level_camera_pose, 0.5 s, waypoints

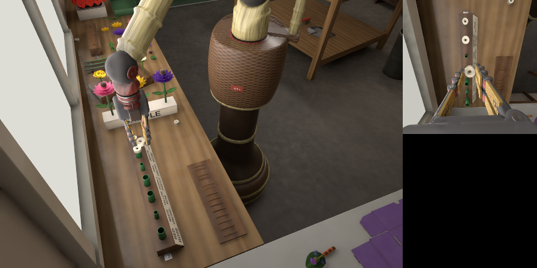R -201 685 618, 1 100 2, 92 -1 39, 29. Base. Camera 1772, 0 73 68, 100 0 0
R450671405501600502592499539029 B500500500

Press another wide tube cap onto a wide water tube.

R451690391500600500592500539019
